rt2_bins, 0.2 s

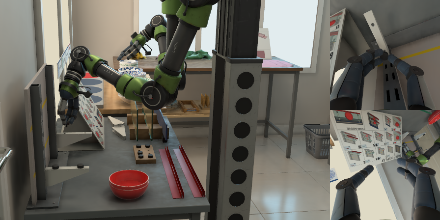R 274 -433 286, 64 55 -53, -46 83 31, 52, tips 0 -35 145, 12 34 147, -12 34 147. L 512 -11 117, 13 0 -99, 45 89 5, 10, tips 0 15 145, 12 -13 147, -12 -12 147. Base. Camera 395 1522 591, -15 -95 -28, -99 15 2

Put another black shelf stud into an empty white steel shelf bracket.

0 128 128 128 128 128 128 150 128 128 128 128 128 128 128 128 128 130 127 121 128 128 128 255 128 128 128 128 128 128 128 128 128 128 128 128
